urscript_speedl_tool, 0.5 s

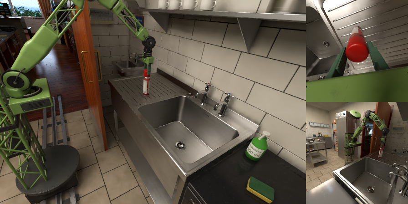R -20 420 1136, 0 100 0, -48 0 87, 55. Base. Camera 622, 4 52 85, 100 -7 0

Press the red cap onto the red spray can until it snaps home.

speedl(in_tool([0.000, 0.001, 0.048, 0.01, 0.01, 0.00]), a=5)
rq_move(146)
set_base([0.000, 0.000, 0.000])
